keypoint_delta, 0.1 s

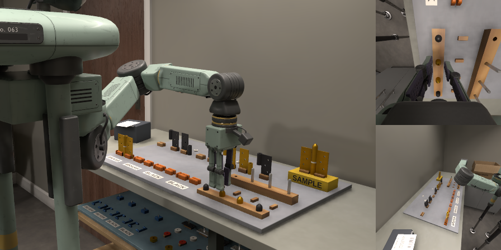R 94 355 986, -1 100 1, 73 0 68, 27. Base. Camera 425, 0 21 98, 100 -2 0

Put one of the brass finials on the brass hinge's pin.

R501513500502500498502500498
